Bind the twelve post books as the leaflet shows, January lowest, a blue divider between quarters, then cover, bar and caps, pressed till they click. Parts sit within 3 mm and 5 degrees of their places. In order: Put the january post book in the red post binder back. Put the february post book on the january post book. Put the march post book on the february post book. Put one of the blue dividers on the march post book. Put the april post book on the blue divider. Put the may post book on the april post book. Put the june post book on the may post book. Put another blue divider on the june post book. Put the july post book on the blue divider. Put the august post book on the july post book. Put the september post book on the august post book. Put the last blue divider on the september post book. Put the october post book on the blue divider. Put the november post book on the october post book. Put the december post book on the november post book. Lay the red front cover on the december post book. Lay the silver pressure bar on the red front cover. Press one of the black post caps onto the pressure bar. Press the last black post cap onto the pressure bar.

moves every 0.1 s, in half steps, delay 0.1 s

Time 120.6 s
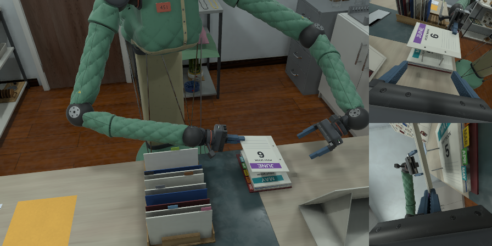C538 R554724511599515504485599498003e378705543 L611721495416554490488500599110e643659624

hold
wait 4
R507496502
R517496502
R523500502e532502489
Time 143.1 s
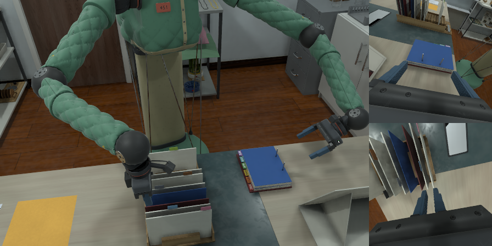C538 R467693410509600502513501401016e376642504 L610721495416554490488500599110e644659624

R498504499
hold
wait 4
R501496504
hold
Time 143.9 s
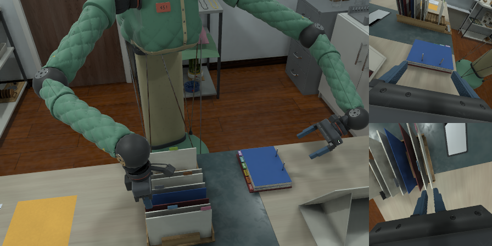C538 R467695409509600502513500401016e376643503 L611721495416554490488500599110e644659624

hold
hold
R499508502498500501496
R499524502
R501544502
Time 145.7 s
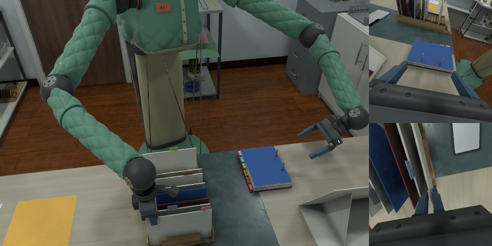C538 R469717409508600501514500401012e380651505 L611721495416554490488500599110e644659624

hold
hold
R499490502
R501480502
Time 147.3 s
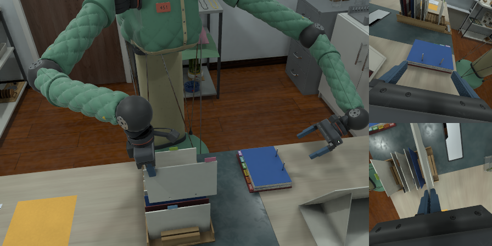C538 R472667417511599504511503401003e375634502 L611721495416554490488500599110e644659624

R556464601519520485500
R558480603522522482500
R556492597526524481500
R555502591526526481500e508542508
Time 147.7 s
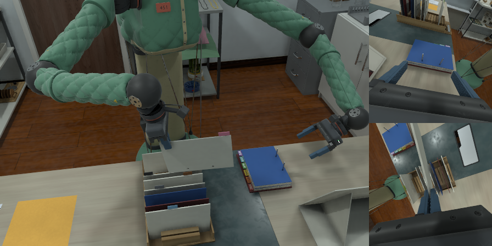C538 R484660437523596514498515401003e372636503 L611721495416554490488500599110e644659624

R554508587526526481500e505544511
R548512578525524479500e503544512
R547516575525524479500
R545518569525526479500
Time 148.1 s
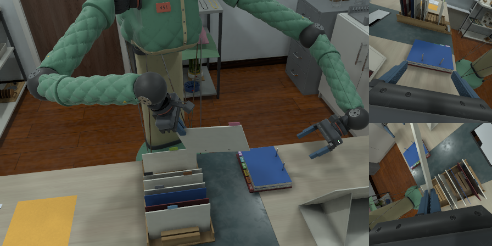C538 R495662453539589525484533407003e370644506 L611721495416554490488500599110e644659624

R547522568526526481500
R544524565526526481500
R543526561524524479500
R542528559525526479500
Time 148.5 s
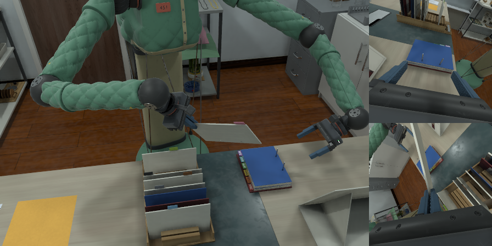C538 R504667467555578531473552419003e368654511 L611721495416554490488500599110e644659624

R542530557525526479500
R541530555524526481500
R541534555524524481500
R540534551524524479500
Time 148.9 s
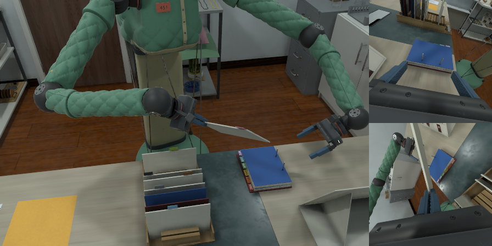C538 R513674478570564532467568435003e365666517 L611721495416554490488500599110e644659624

R540536549524526479500e501558535
R540538549524526481500
R539540548524524481500
R542546549524524479500
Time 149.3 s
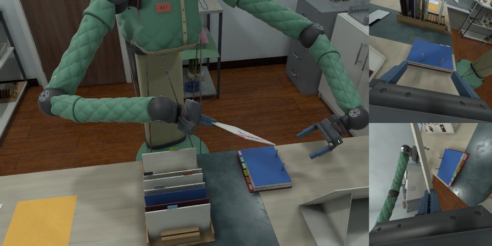C538 R522682488583548528467583454003e363677525 L611721495416554490488500599110e644659624

R544550548524524479500
R546556550524526481500
R548560547524526481500
R553568550524524481500
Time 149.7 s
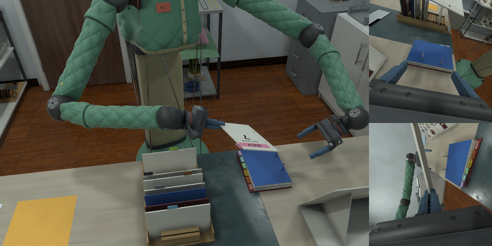C538 R532693497593532519473593475003e364690535 L611721495416554490488500599110e644659624

R554574548520522482500
R557578545519520485500
R556578539515518488500e553566552
R555574535512512491500e555556545
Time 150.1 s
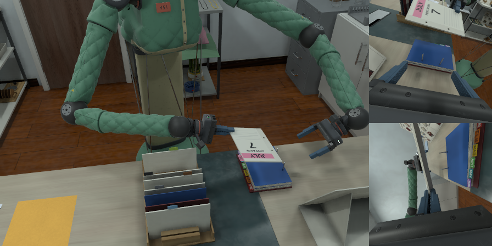C538 R543709507598519508481598493003e371706547 L611721496416554490488500599110e644659624

R543560524505508495500
R535548516503504497500
R525534510
R516516504
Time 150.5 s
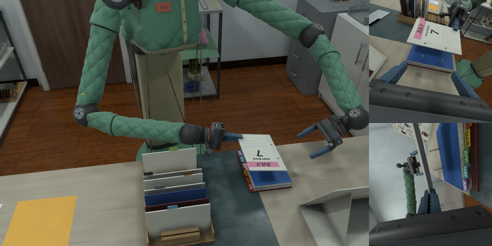C538 R553722511599515504485599499003e380715555 L611721495416554490488500599110e643659624

R505504503
hold
R499498502
R498496501498500499500
hold
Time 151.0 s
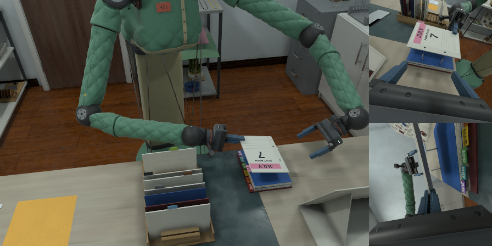C538 R554724511599516504485599499003e382716556 L611721495416554490488500599110e643659624

hold
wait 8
R506496500
R517498502
R524502504
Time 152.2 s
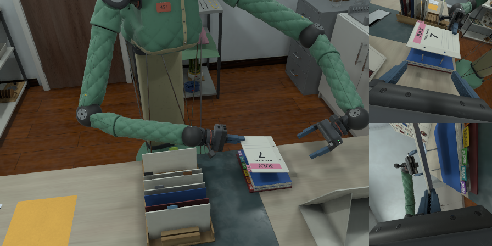C538 R555724511599515504485599498003e383716556 L611721495416554490488500599110e643659624

R521508503
R511512501
R502514501
R497520503
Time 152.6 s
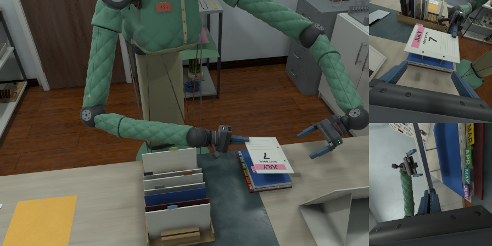C538 R559726511599515504485599498003e387718557 L611721495416554490488500599110e643659624

R496524501
R498534501
R498538501
R499532502
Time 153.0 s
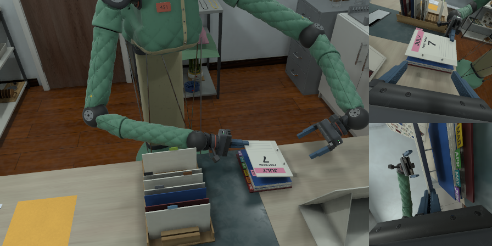C538 R559731511599515504485599498003e389720560 L611721496416554490488500599110e643659624

R498516501
R498504501
hold
hold
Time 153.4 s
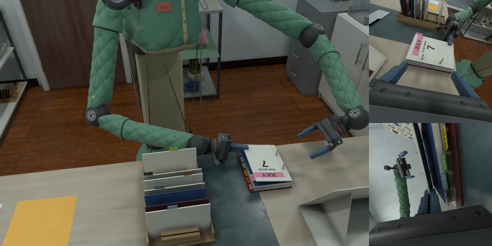C538 R559736511599515504485599498003e390722563 L611721495416554490488500599110e643659624

R496498501500500500515
hold
hold
R499496502
R492496502
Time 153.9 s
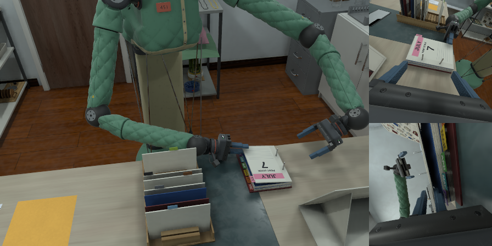C538 R559737511599515504485599498018e390722563 L611721495416554490488500599110e643659624

R482496501
R467496500
R454496500e473496507
R444494500e463494508
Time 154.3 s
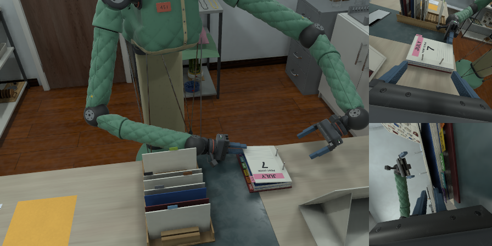C538 R556737511599515504485599498018e387722564 L611721495416554490488500599110e643659624

R440488499e460492506
R436474500498498501500e451484496
R428452500493494504500
R424434501487488507500
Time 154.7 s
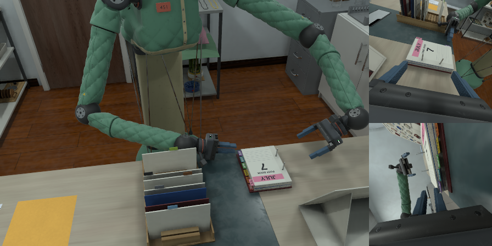C538 R544735511599516504484599497018e376720565 L611721495416554490488500599110e643659624

R421428500485482512500
R423430498481478515500
R429432496477476516500
R434440495476474519500
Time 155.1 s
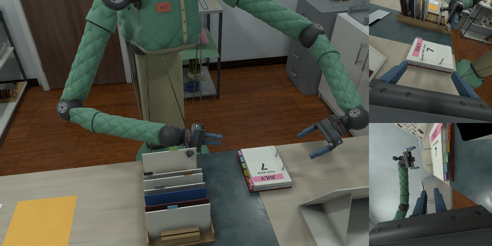C538 R529721511596524512478596485018e360707556 L611721495416554490488500599110e643659624

R440444491476474519500
R444450490476474519500
R447452489476474519500
R449456487476474519500
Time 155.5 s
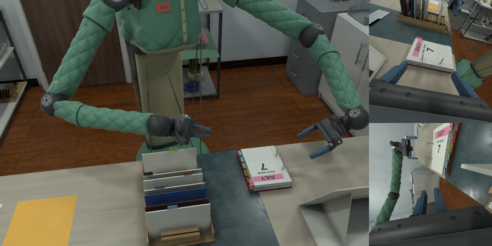C538 R516710509589539523470589465018e351693547 L611721495416554490488500599110e643659624

R450458484476474519500
R452460484478474518500
R452460484478474518500e499446457
R451462480476474519500
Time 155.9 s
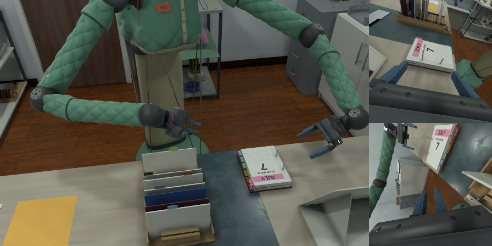C538 R506702506578555530467577445018e347681539 L611721495416554490488500599110e643659624

R452462475476474519500
R454466475476474519500
R454466473476476519500
R455468470476476519500
